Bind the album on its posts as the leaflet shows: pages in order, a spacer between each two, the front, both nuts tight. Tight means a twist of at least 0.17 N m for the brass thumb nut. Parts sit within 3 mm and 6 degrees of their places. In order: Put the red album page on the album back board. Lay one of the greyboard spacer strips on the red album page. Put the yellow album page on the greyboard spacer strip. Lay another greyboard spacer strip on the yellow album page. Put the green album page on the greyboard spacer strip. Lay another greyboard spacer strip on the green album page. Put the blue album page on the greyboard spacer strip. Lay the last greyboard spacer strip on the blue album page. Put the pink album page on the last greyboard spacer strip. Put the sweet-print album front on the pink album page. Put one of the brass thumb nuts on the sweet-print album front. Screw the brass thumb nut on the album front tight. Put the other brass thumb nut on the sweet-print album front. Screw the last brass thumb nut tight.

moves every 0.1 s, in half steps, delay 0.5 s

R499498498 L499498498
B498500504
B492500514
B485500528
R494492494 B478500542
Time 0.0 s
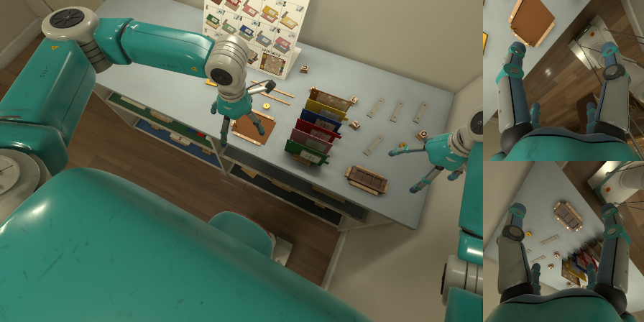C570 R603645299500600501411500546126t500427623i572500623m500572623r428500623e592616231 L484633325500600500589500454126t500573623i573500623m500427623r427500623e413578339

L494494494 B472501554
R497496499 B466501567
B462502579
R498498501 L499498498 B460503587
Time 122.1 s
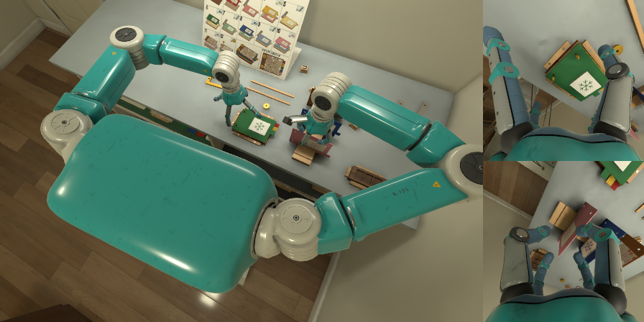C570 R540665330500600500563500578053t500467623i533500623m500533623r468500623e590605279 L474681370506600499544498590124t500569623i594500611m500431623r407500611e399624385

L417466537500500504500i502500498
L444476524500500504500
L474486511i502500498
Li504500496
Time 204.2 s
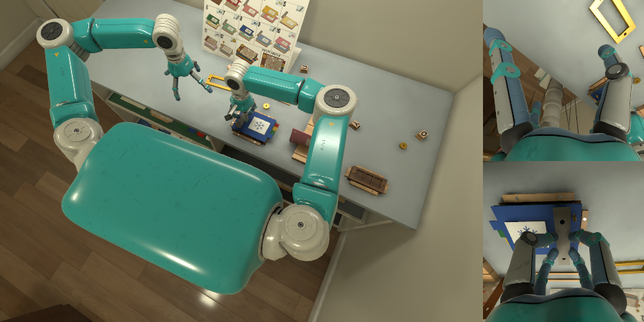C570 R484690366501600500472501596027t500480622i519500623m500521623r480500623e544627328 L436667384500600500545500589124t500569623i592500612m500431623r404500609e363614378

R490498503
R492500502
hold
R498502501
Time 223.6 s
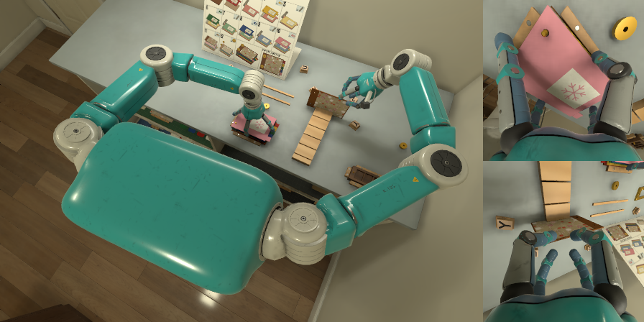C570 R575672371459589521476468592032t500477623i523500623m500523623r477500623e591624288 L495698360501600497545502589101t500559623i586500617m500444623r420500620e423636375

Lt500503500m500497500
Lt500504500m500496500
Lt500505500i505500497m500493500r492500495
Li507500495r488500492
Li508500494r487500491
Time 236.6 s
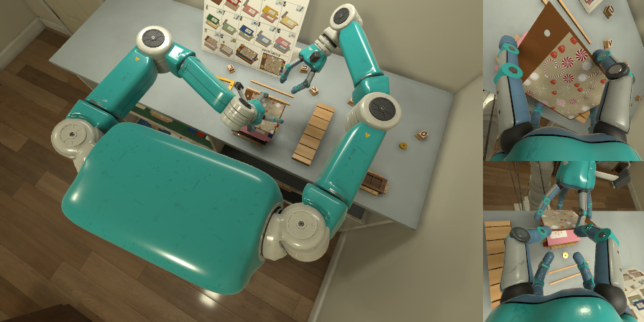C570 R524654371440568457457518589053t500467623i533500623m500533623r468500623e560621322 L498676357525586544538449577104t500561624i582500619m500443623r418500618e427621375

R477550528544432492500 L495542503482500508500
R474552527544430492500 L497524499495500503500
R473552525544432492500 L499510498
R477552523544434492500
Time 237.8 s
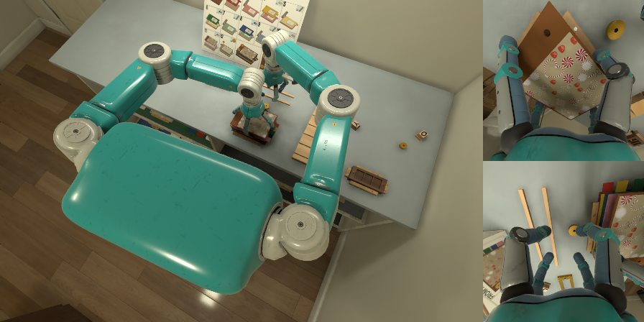C570 R511690389500600498404499472053t500467623i533500623m500533623r467500623e546626328 L494693360502600501544499590104t500561624i582500619m500443623r418500618e423634376

hold
hold
hold
hold
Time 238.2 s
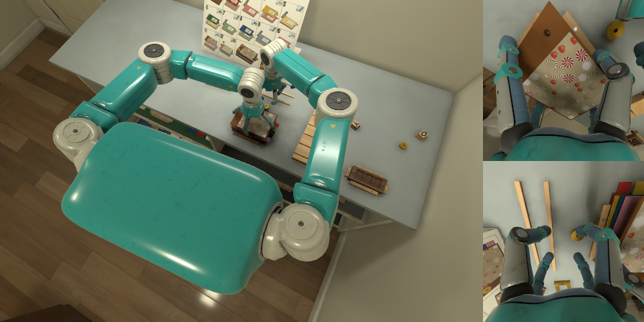C570 R511694390500600500405500469053t500467623i533500623m500533623r467500623e546629327 L494693360502600501544499590104t500561624i582500619m500443623r418500618e423633376

hold
L499500498501500502500
L499502498502500503500
L501502497
L499502498
L499502498
L499502498
L499502498
L499502498
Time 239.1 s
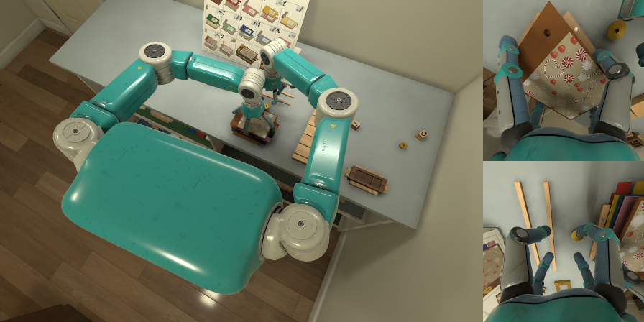C570 R511694390500600500405500469053t500467623i533500623m500533623r467500623e547629327 L494694360500600501544499590104t500561624i582500619m500443623r418500618e424633375

L499502498
L499502498
L499502498
L499504498
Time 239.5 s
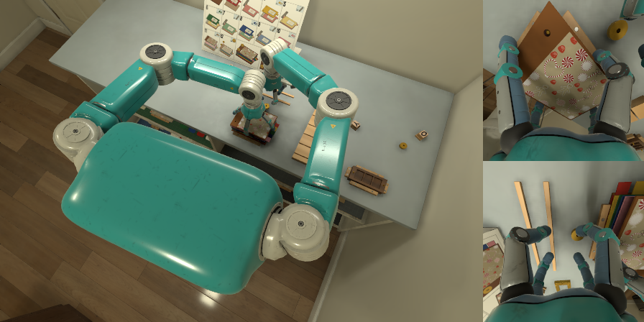C570 R511694390500600500405500469053t500467623i533500623m500533623r467500623e547629327 L494695360500600501544499590104t500561624i582500619m500443623r418500618e424634375

L499506498
L499506498
hold
hold
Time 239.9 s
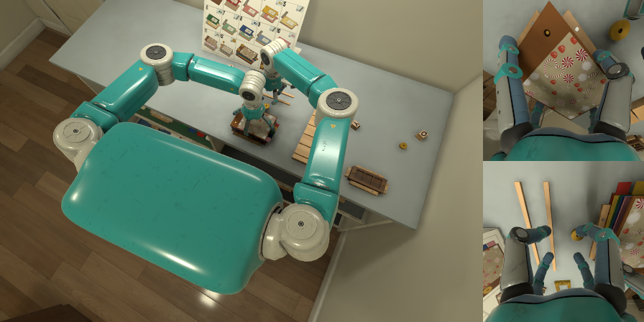C570 R511694390500600500405500469053t500467623i533500623m500533623r467500623e547629327 L494696360500600501544499590104t500561624i582500619m500443623r418500618e424635375

hold
Lt500497500m500505500r501500501
Lt500501500m500500501r500500501
Lt500502500m500498500r501500500
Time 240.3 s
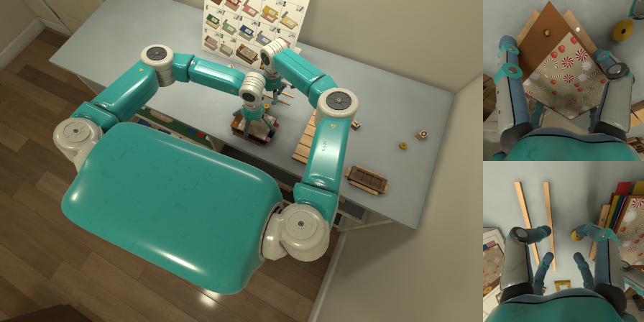C570 R511694390500600500405500469053t500467623i533500623m500533623r467500623e547629327 L494697360500600501544499590104t500561624i582500619m500443623r418500618e424635375

Lt500503500m500497500r500500499
Lt500503501m500497500r501500500
Lt500505501i504500497m500492500r496500498
Lt500503500i508500494r493500496
Lt500501499i509500493r491500494
L500488500i510500493r491500494
L500470500r493500495
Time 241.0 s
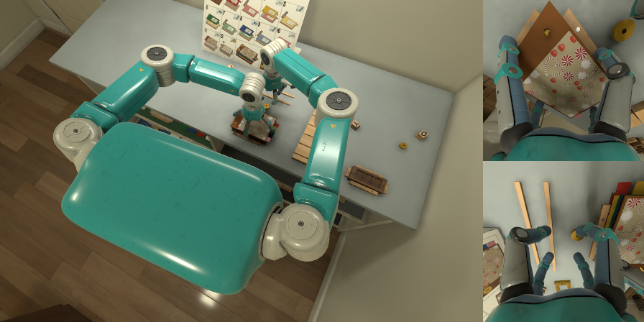C570 R511694390500600500405500469053t500467623i533500623m500533623r467500623e547629327 L494697360500600501544499590110t500564624i582500619m500440623r419500618e424635375

L488450503t500501500i505500496r495500496
L468434509
L441432519t500502500m500499500r498500498
L411446530t500501500i502500498
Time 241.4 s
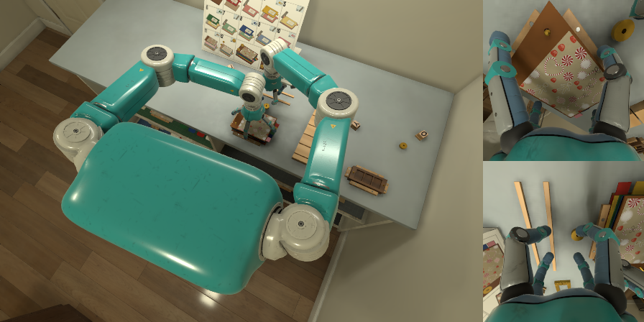C570 R511694390500600500405500469053t500467623i533500623m500533623r467500623e547629327 L494697360500600501544499590121t500567623i591500613m500432623r409500613e424635375

L391454539
L383460542498500501500
L382460540
L384460539
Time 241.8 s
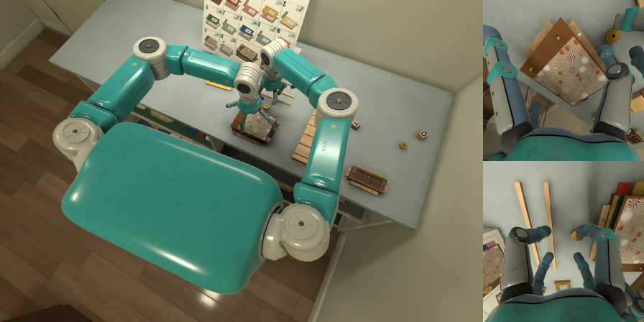C570 R511694390500600500405500469053t500467623i533500623m500533623r467500623e547629327 L488685363500600502544498590123t500568623i594500610m500432623r405500609e417628379

L385460541
L385460541498500501500
L385460541
L386462540498502501500
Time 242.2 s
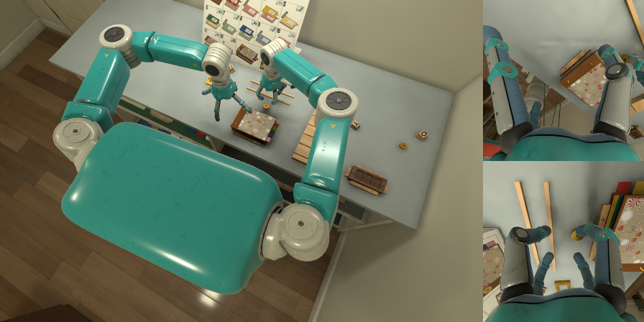C570 R511694390500600500405500469053t500467623i533500623m500533623r467500623e547629327 L467677370501600501544499590124t500569623i594500610m500431623r404500609e398624383

L399464537
L419470527
L447480517e459476473
L476490507e483484487
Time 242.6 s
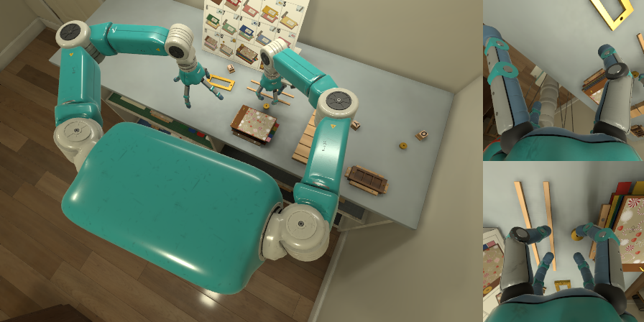C570 R511694390500600500405500469053t500467623i533500623m500533623r467500623e547629327 L442669380501600501544499590124t500569623i594500610m500431623r404500608e372619381

Le499496498
hold
hold
R492510491
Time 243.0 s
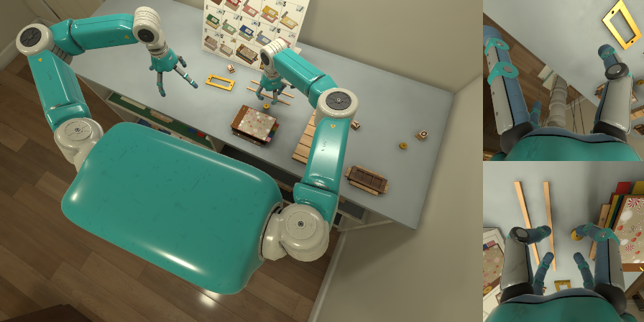C570 R511694390500600500405500469053t500467623i533500623m500533623r467500623e547629327 L422663387501600500545500589124t500569623i594500610m500431623r404500608e352613373

R488520484
R487526482
R492526486
R495524491
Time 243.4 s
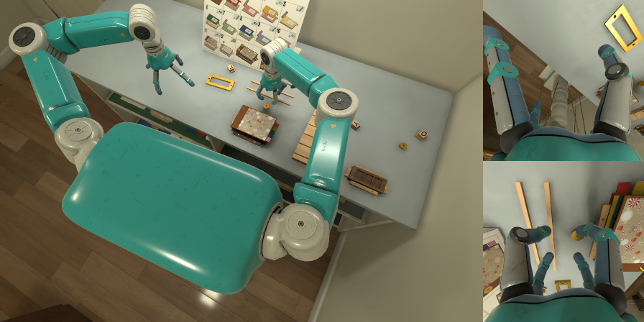C570 R511694390500600500405500469053t500467623i533500623m500533623r467500623e547629327 L421662387500600500545500589124t500569623i594500610m500431623r404500608e350611371

R498518497
R499514498
R499508498
R500502500
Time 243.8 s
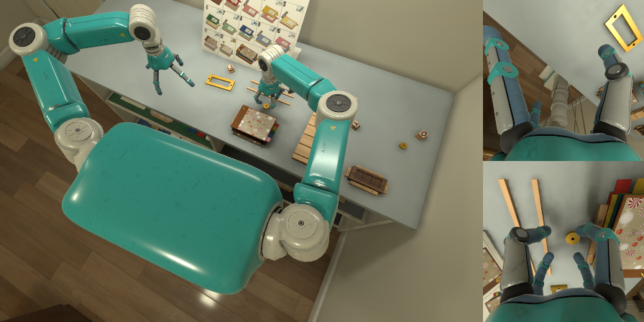C570 R509700387500600500405500469053t500467623i533500623m500533623r467500623e547632327 L421662387500600500545500589124t500569623i594500610m500431623r404500608e350611371

R500498500
hold
Rt500503500i496500500m500497500r504500500
Rt500504500i495500500m500496500r505500500
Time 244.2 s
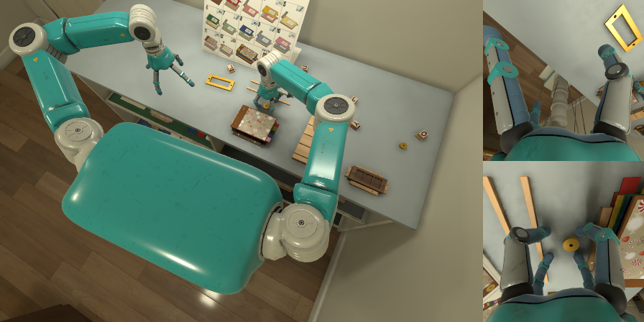C570 R509703386500600500405500469053t500467623i533500623m500533623r467500623e547634327 L421662387500600500545500589124t500569623i594500610m500431623r404500608e350611371

Rt500504500i495500500
Rt500504500i495500500m500496500r505500500
Rt500504500i495500500m500496500r505500500
Rt500504500i495500500m500496500r505500500
Rt500504500i495500500m500496500r505500500
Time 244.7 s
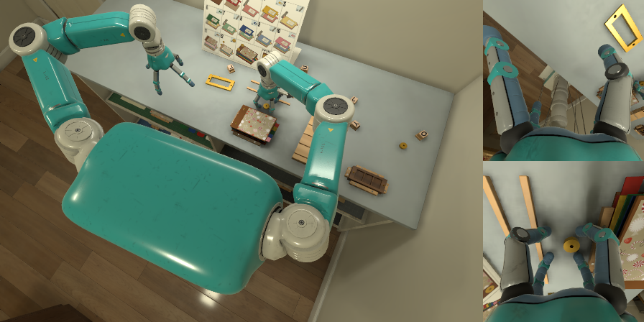C570 R509704387500600500405500469049t500469623i531500623m500531623r470500623e546634327 L421662387500600500545500589124t500569623i594500610m500431623r404500608e350611371

Rt500504500i494500500m500496500r505500500
Rt500504501i494500500m500496501r505500500
Rt500504500i500500499m500501500r505500500
Rt500505500i501500499r505500500
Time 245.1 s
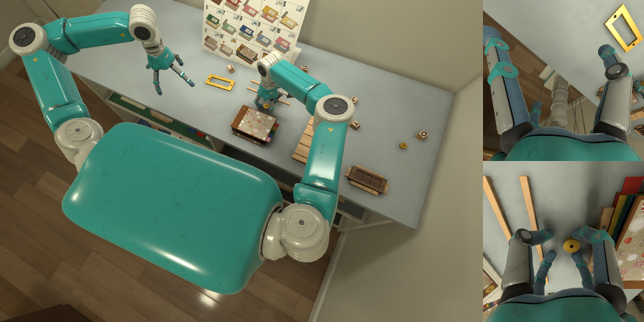C570 R509704387500600500405500469040t500474623i525500623m500527623r475500623e546634327 L421662387500600500545500589124t500569623i594500610m500431623r404500608e350611371

Rt500505500r505500500
Rt500505500r505500500
Rt500505500r505500500
Rt500505500r505500500
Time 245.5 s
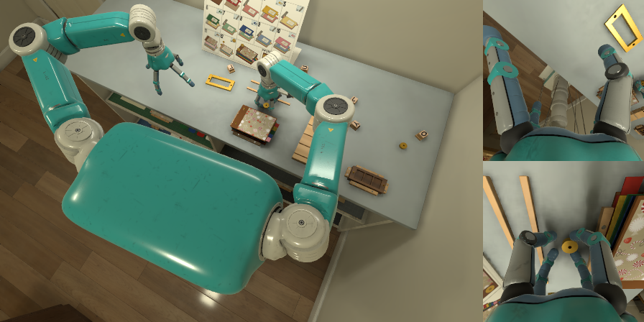C570 R509704387500600500405500469032t500479623i520500624m500524623r481500623e546634327 L421662387500600500545500589124t500569623i594500610m500431623r404500608e350611371

Rt500505500r505500500
Rt500505500r506500500
Rt500505500r506500499
Rt500505500r506500499
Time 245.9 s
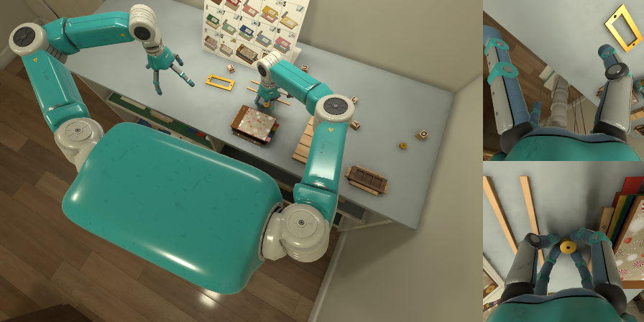C570 R509704387500600500405500469029t500484623i523500623m500526623r485500623e546634327 L421662387500600500545500589124t500569623i594500610m500431623r404500608e350611371

Rt500505500r501500499
Rt500503499i499500500m500499500r503500499
Rt500504497i494500498m500494498r508500496
Rt500508495i488500496m500488496r514500493
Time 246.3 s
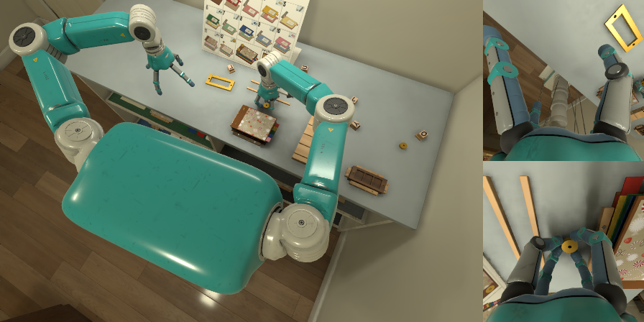C570 R509704387500600500405500469023t500490623i523500623m500526623r491500624e546634327 L421662387500600500545500589124t500569623i594500610m500431623r404500608e350611371

Rt500510494i486500494m500486495r516500491
hold
Rt500507496i486500494
Rt500504498i490500496m500491497r509500495
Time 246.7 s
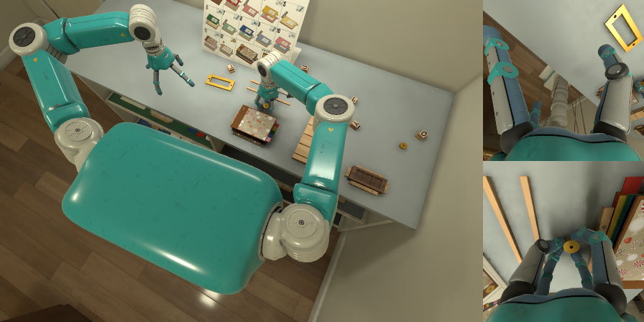C570 R509704387500600500405500469019t500493623i522500623m500525623r492500624e546634327 L421662387500600500545500589124t500569623i594500610m500431623r404500608e350611371

hold
hold
R499494498t500502499i495500499m500495499r505500498
R499492498t500501500i499500500m500499500r501500500
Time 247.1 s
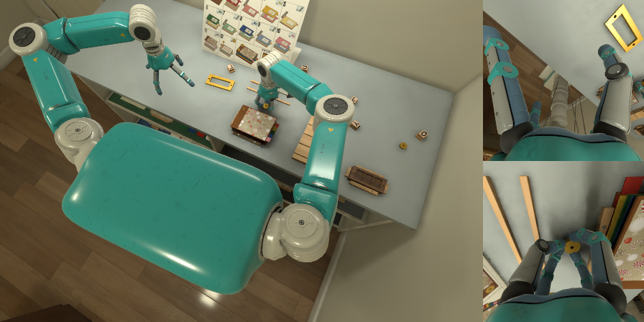C570 R509704387500600500405500469015t500496622i521500623m500524622r495500623e546634327 L421662387500600500545500589124t500569623i594500610m500431623r404500608e350611371

R501488502t500499500i501500500m500501500r499500500
R503482505t500497499i502500499m500503499r498500499
R505476509t500496499i503500499m500504499r496500499
R506472510t500488500i508500500m500508500r488500499
